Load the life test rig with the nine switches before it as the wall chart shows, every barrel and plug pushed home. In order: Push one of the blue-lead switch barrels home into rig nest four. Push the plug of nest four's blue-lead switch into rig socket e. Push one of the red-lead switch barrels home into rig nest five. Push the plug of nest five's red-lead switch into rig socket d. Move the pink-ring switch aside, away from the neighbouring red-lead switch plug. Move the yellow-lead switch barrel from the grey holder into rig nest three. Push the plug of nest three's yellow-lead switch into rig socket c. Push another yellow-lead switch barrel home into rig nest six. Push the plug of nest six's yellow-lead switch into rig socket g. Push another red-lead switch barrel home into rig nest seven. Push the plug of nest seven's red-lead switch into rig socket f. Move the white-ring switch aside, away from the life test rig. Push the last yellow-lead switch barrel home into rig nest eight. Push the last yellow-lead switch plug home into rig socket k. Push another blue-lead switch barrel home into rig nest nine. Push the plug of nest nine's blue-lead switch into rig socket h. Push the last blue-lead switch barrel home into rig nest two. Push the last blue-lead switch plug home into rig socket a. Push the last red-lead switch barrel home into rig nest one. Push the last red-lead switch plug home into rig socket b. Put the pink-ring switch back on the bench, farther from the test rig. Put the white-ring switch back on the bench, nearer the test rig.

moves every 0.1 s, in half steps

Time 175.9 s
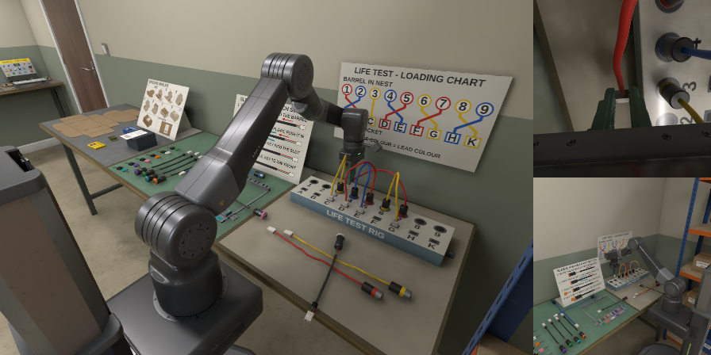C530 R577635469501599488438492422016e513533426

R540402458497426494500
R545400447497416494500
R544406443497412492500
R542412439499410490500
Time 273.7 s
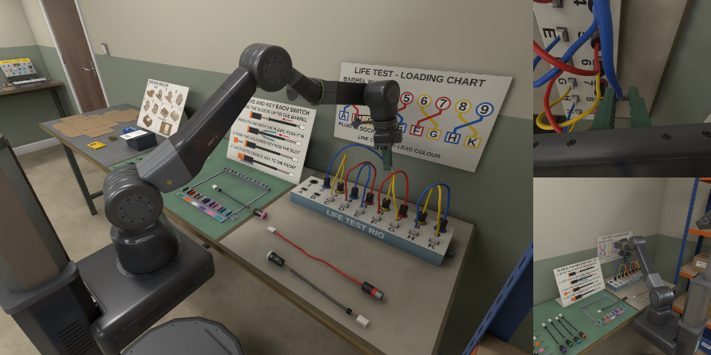C530 R595606444521597486555500584016e498525425

R413402491502550504500
R401416499505554508500
R388442510513558513500
R378472523524562516500
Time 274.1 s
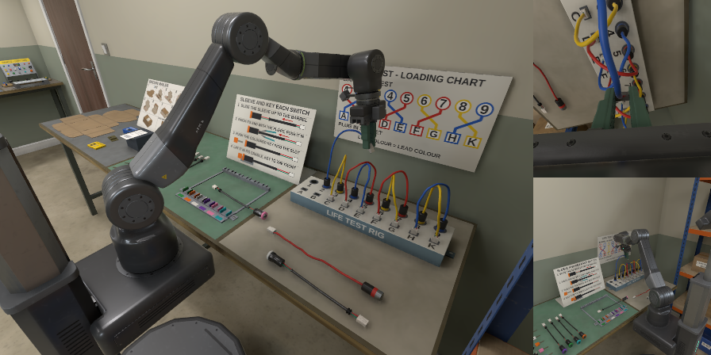C530 R575589444511598484583500556016e484510421

R377506533532564517500
R382532541538564516500
R392556544543568511500
R402572545547574505500
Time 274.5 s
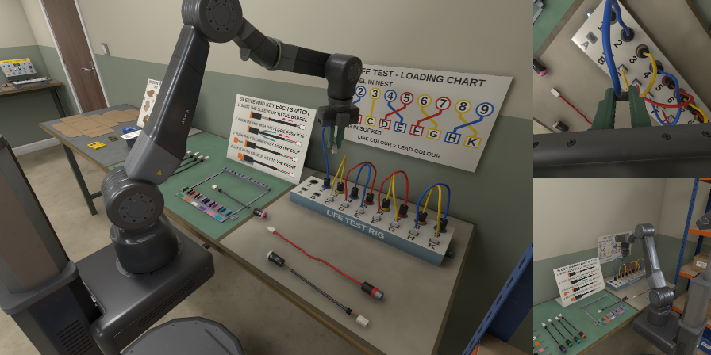C530 R550595452499600509599500511016e471499415

R418582543544576497500
R434584539540574494500
R451588533533570490500
R465588528527564487500
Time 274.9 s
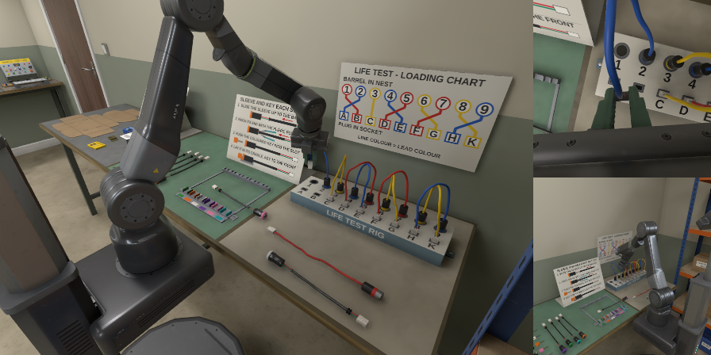C530 R536613460516593534590500457016e464495414

R478586524519548488500
R490578521513534491500
R500558514506518495500
R501536508502506498500
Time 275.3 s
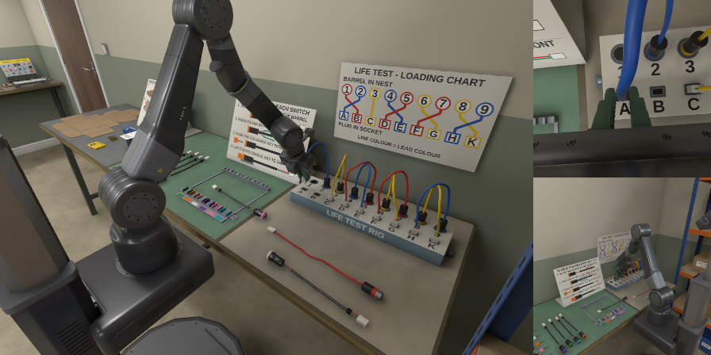C530 R534629464531588537576500435016e468500423

R500516504
hold
R500498498500500500500
hold
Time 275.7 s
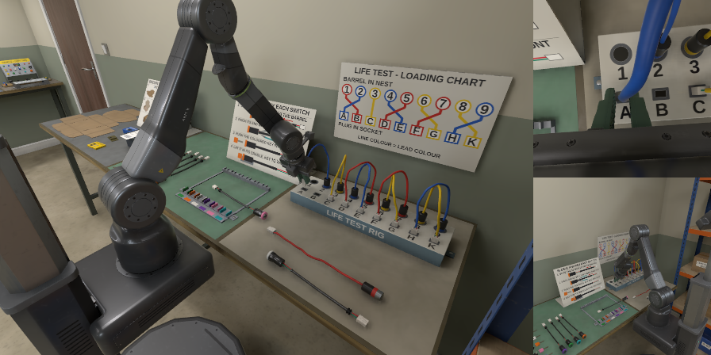C530 R534631465532587537575500434016e469501424

hold
R498500500
hold
hold
R498500498
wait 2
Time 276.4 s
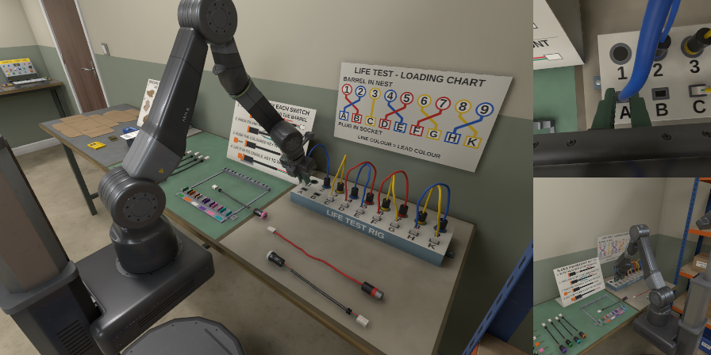C530 R534632465532587537575500434016e469501424

hold
R500500500
R500504500
R498508498
R498510498
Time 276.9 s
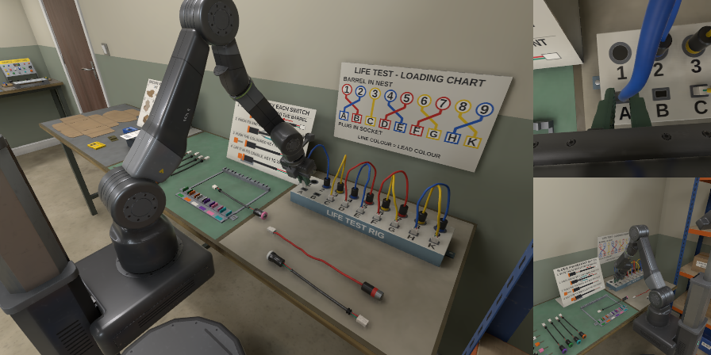C530 R534633465532588537575500434016e470502425

R498508498498500500500
R500508500
R498508500
R498510498
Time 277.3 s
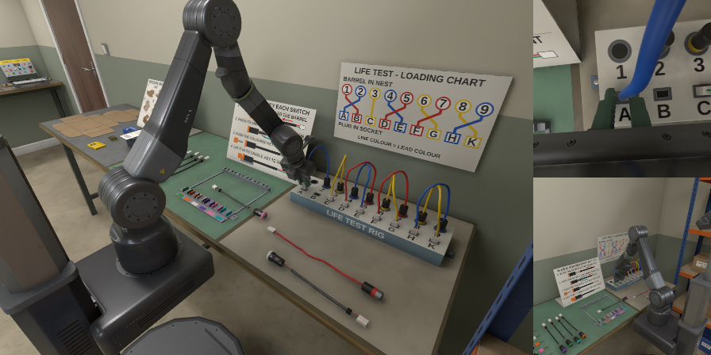C530 R534635465531588536575500434016e471503426

R498510498
R500510500
R498514500
R498514500
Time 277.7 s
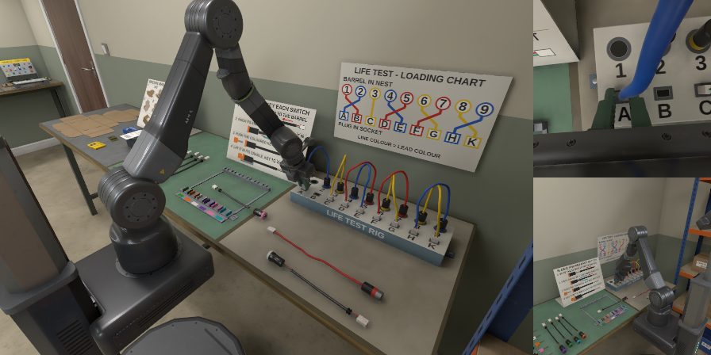C530 R534636465532588536575500434016e472504427

R498516500
R498518500
R498516500
R498512500
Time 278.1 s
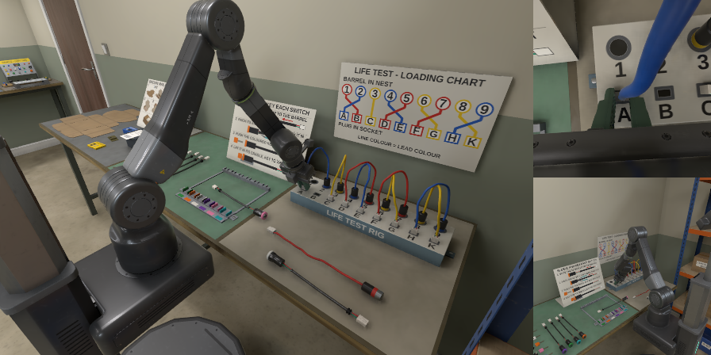C530 R534638465532587536575500434016e473505427

hold
hold
R498506500
R498500500498500502511
hold
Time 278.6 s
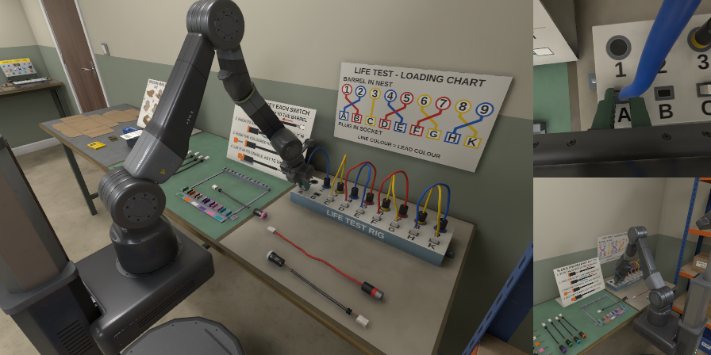C530 R534638465532588536575500434016e473505427

hold
hold
hold
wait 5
R500496498
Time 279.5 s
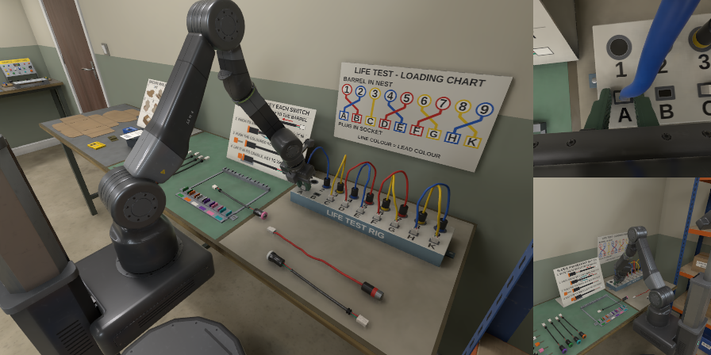C530 R534638465531588536575500434027e473505427

hold
hold
hold
R493490495500500500508
R489476489
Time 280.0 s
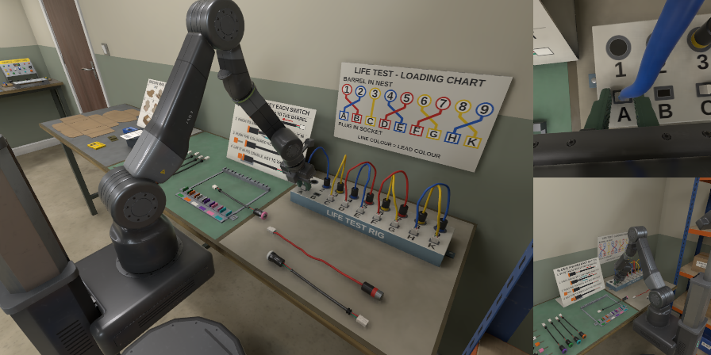C530 R534637464531588536575500434027e472504427

R479458476
R470444465
R463438458
R463442454498498502500
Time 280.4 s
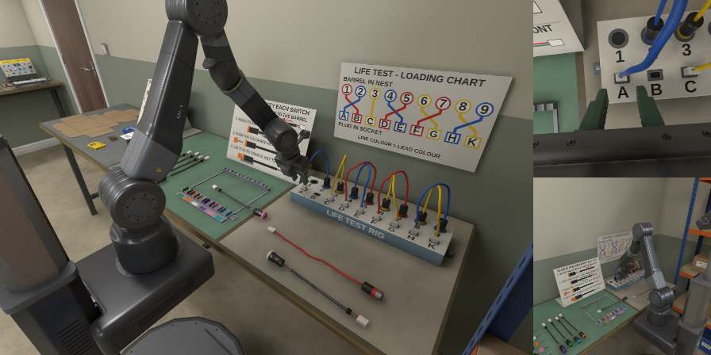C530 R528626458531588536575500434035e463496418

R476462448493492507500
R492486441483486512500
R506516423472476519500
R514536406464470524500
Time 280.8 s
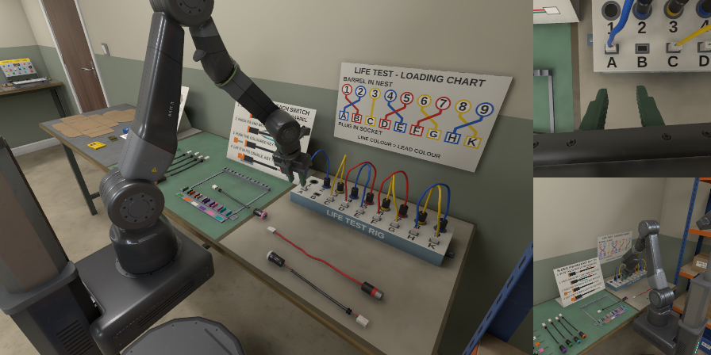C530 R526623445520594528582499443035e461493411

R521546393457464527500
R522546389452460525500
R522542385450458519500
R523536381447456516500
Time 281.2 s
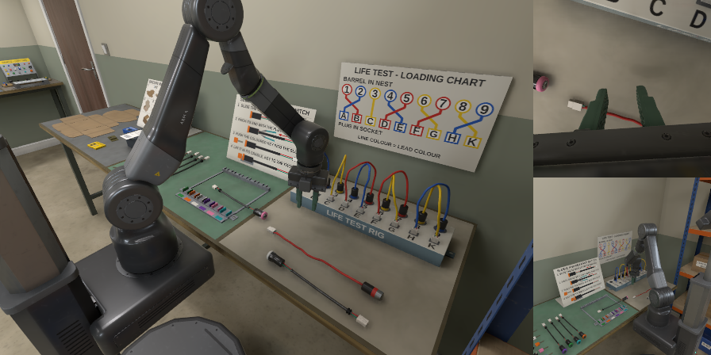C530 R530632421499600498595500468035e475500412

R525524377445452512500
R527512378444448506500
R530500384448446500500
R533490392453444495500
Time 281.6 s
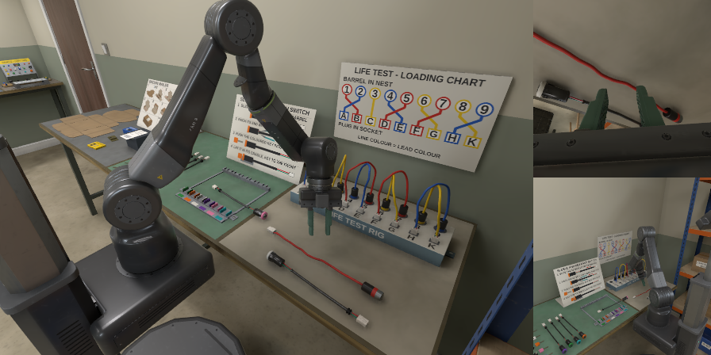C530 R537635395502591460600500505035e484506411

R536480406461446492500
R538474422467448489500
R542472437475448489500
R543474449481450490500
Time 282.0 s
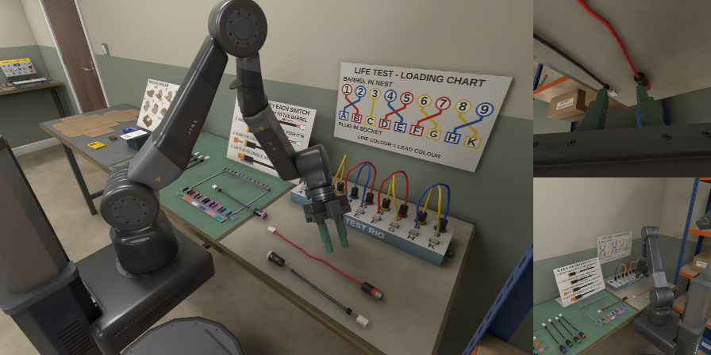C530 R545630378526578444591500542035e486505404

R540482458487454489500
R536492464489460491500
R529510473493468495500
R522526484498478496500
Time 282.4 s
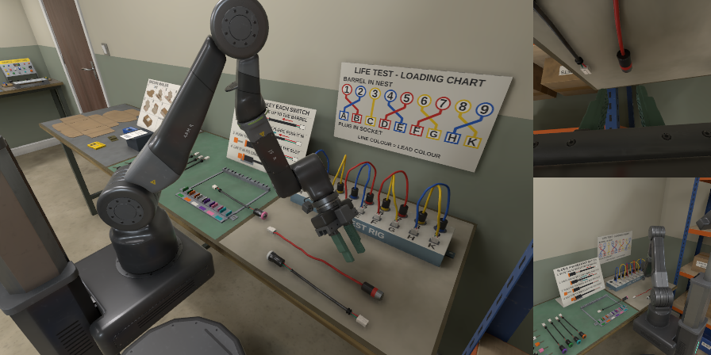C530 R554629369546572447575501566035e489505393

R513532491500488496500
R504526498500494498500
R500514500
R498504500
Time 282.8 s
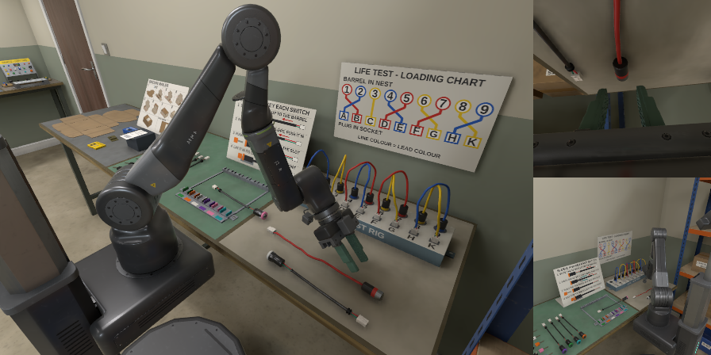C530 R556634368550571450571500571035e494509389

hold
hold
hold
R505512493
R512526485
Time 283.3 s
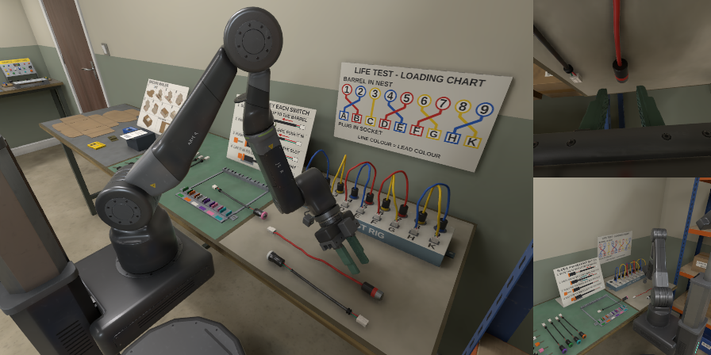C530 R557636367550571450571500571035e495510389

R518538480
R518540482
R512534485
R509524489
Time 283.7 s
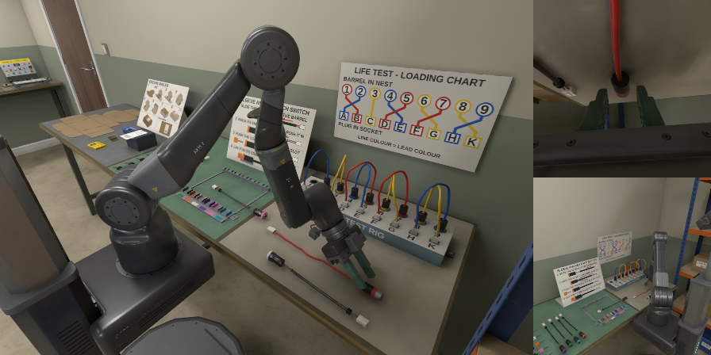C530 R560644363550571450571500571035e502517385

R507520489
R507520491
R505516493
R504512496500498500500
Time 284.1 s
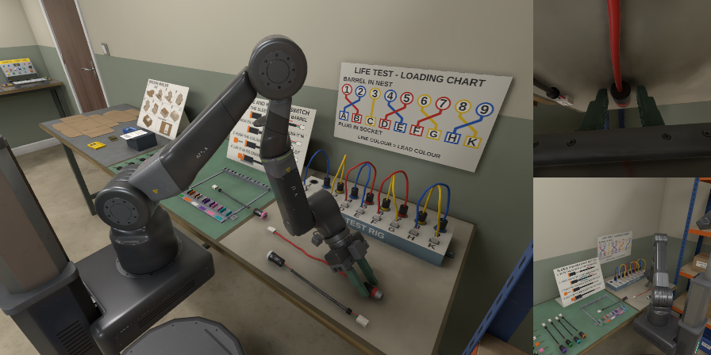C530 R562649362550571450571500571035e505521383

hold
hold
hold
R498498500500500500465
hold
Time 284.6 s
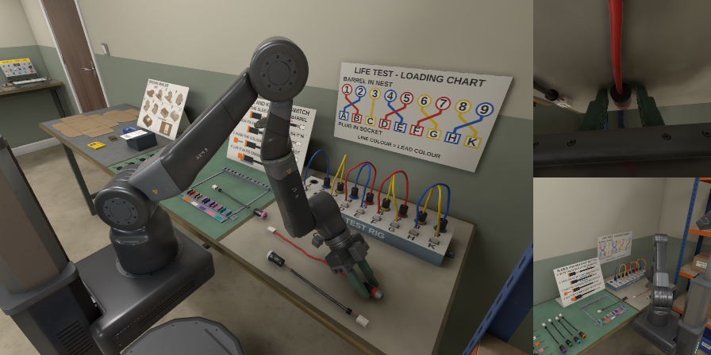C530 R562649361550571450570500571035e506521383

hold
hold
hold
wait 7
R496488500
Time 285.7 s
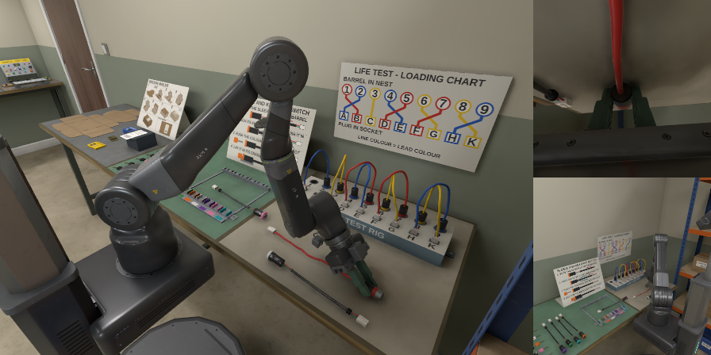C530 R562649361550571450570500571022e506521383

R496476500
R492458501500502498500
R486442500500504498500
R478418500498506498500
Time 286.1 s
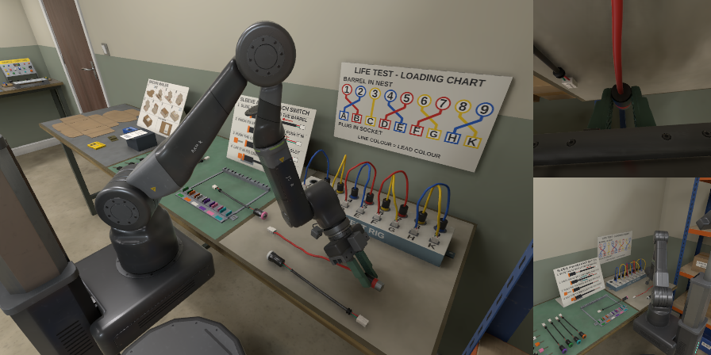C530 R561639361550571449572500570022e500515384

R470402501498510498500
R460388504498514500500
R453382509498516500500
R449382513500518500500
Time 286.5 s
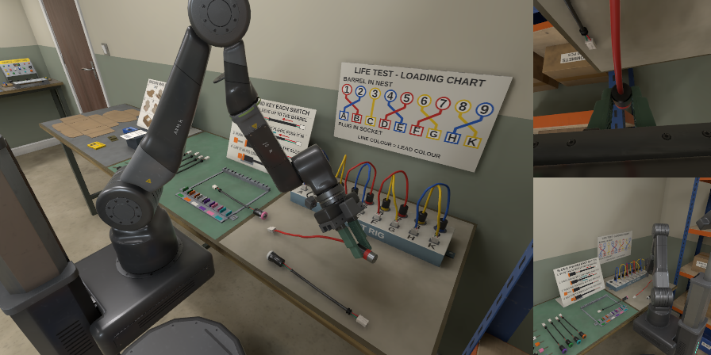C530 R552615363545570444578500563022e481499389

R448384518500520500500
R445386528500522502500
R440390541502522504500
R435394553507524505500
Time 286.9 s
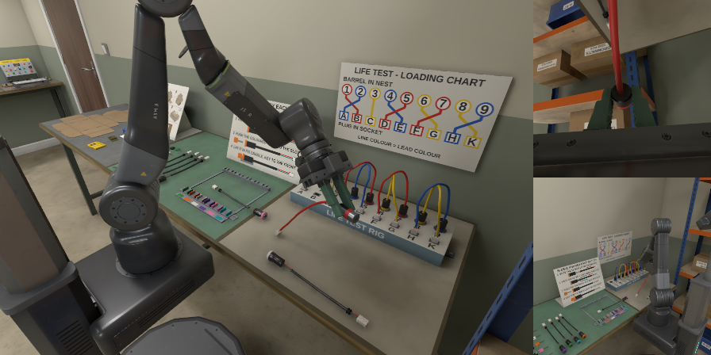C530 R540591370535571440587499550022e457488393

R434398563511524507500
R435406567513524509500
R437414569517526508500
R439422571521528508500
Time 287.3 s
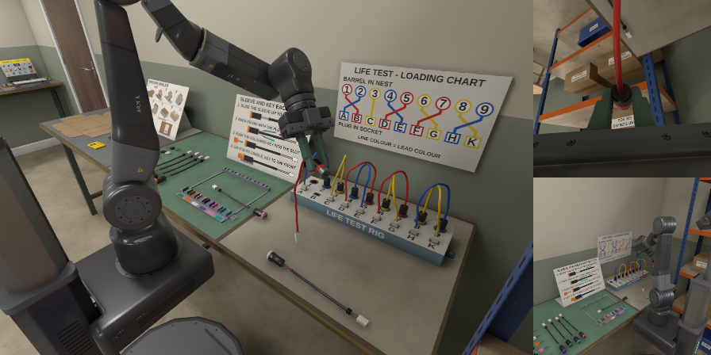C530 R527572384521579443594499534022e439483392

R442430575525530509500
R445438584527532509500
R450446594529534507500
R457452605533538505500
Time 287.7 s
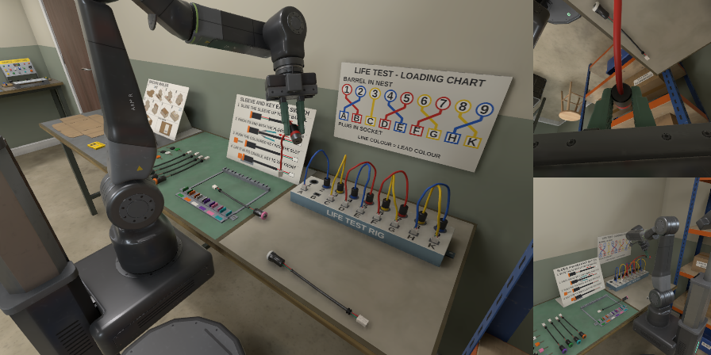C530 R515559402505590458599499511022e432482390

R464458614534544502500
R477462621532550499500
R491468622532556497500
R506474614530560495500
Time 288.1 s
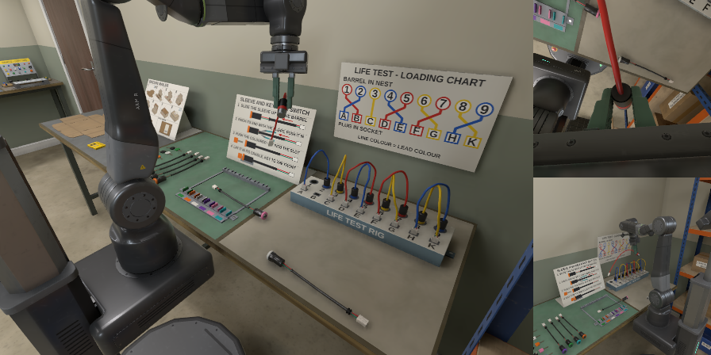C530 R511552428495598480596499473022e434482393

R517476605525562493500
R528480592521562490500
R537482581517564488500
R544486570515564488500
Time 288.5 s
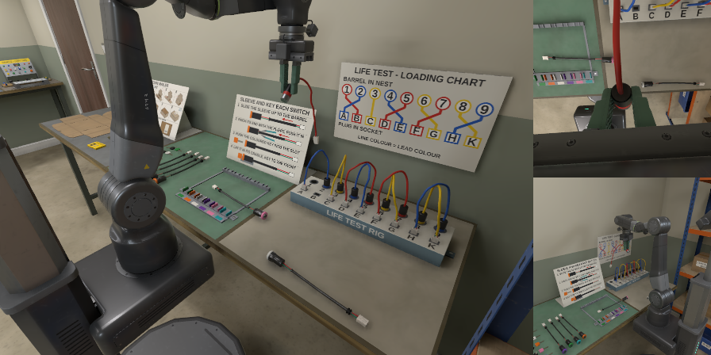C530 R517547447497600496574499433022e440484399

R547490561511564489500
R548492557509564489500
R550494555507564487500
R552500555505564487500
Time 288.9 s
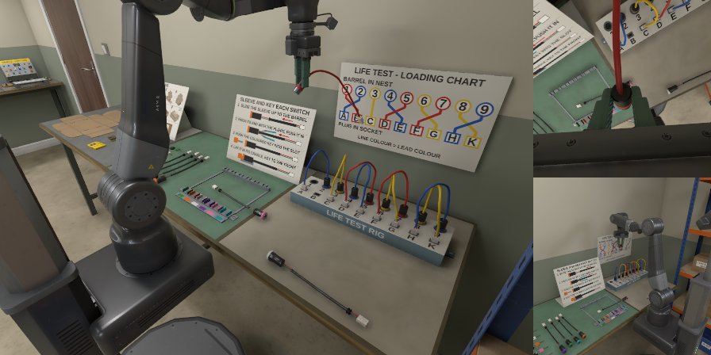C530 R528546459505600501535499406022e447487407

R554504555503564490500
R552510555503562490500
R549518549501558492500
R540528540501550494500
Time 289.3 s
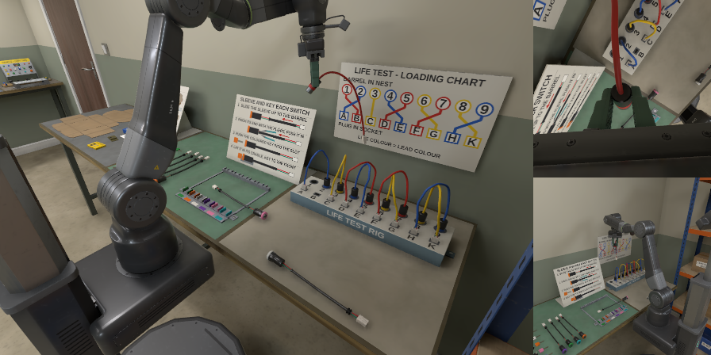C530 R540550471511599498491499400022e456493417

R536536532500542496500
R527546525500530498500
R518558520502522502500
R511572511502514504500
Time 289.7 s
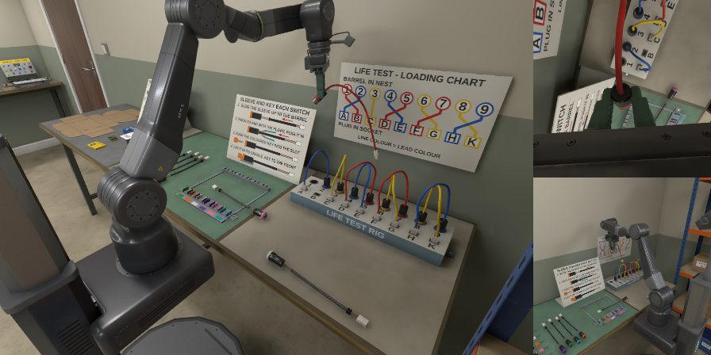C530 R545561476510599496470499405022e463498425

R506588501502506504500
R502606496502502504500
R501618494
R504614496497500494500
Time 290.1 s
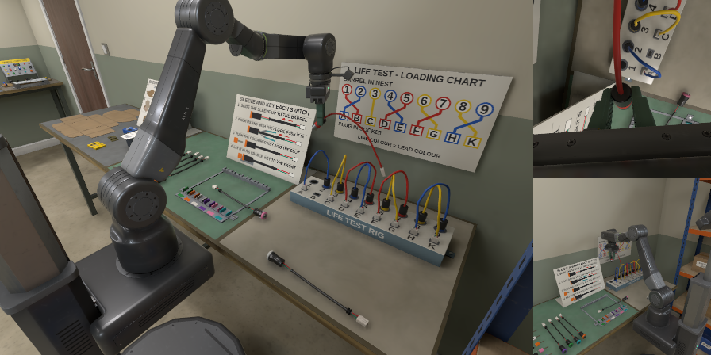C530 R546585476508600497468499405022e467502427

R506604499497500488500
R506588499494500481500
R506578497491500471500
R502568498488500463500
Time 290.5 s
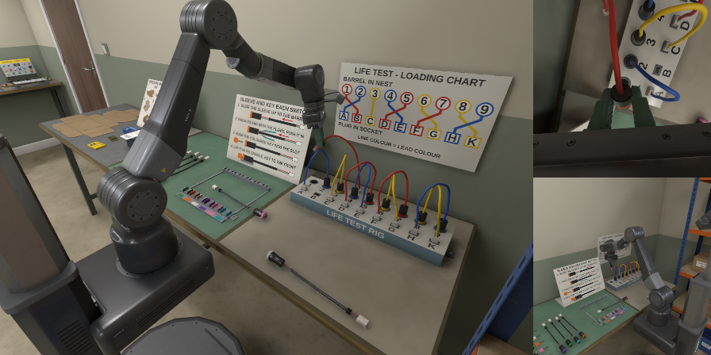C530 R548604475524597491468499405022e468505432

R498560500486500459500
R494554501485500455500
R490552503485500455500
R488548503488498459500
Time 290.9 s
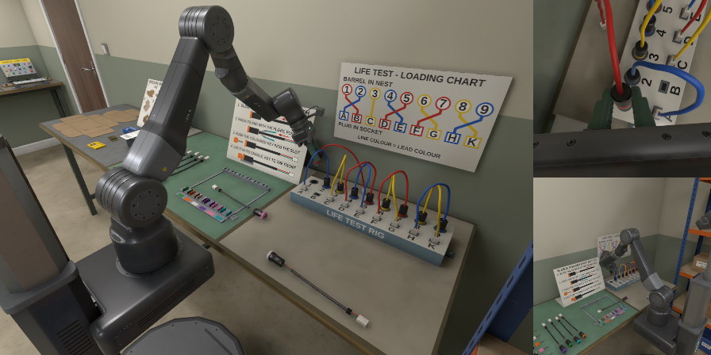C530 R547616476552583481467499406022e465508439

R490546503488498463500
R490544503491498471500
R490544503494500479500
R494534501497500488500
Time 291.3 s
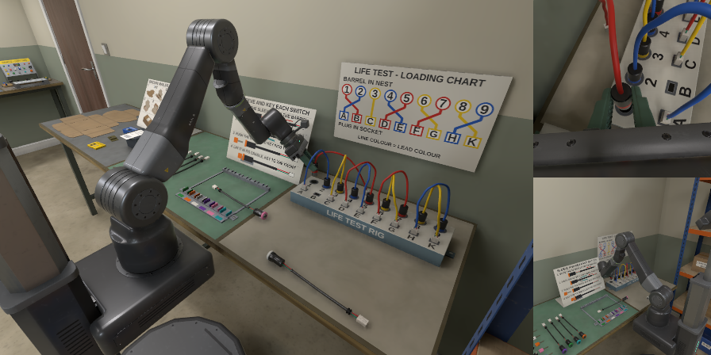C530 R545626477567570476467499405022e467514446

R496522500499500494500
R498510498
hold
hold
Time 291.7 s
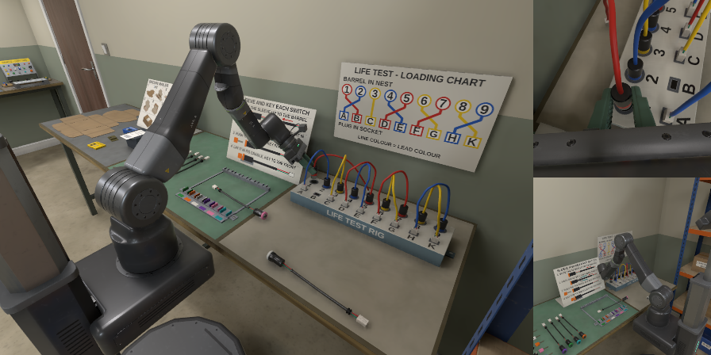C530 R545628477568569476468500405022e468517448

hold
hold
hold
R502498498
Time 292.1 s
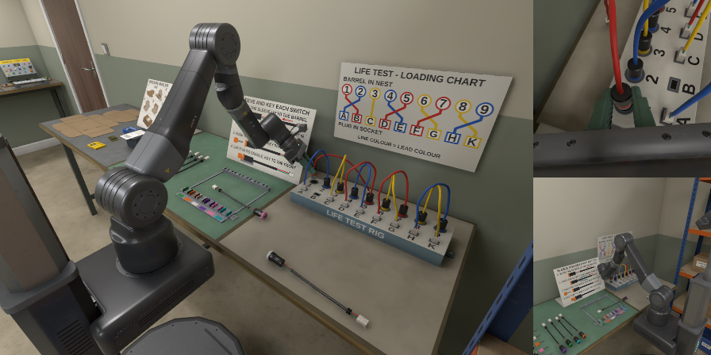C530 R545628477568569476467500405022e468517448

hold
hold
R498498498
hold
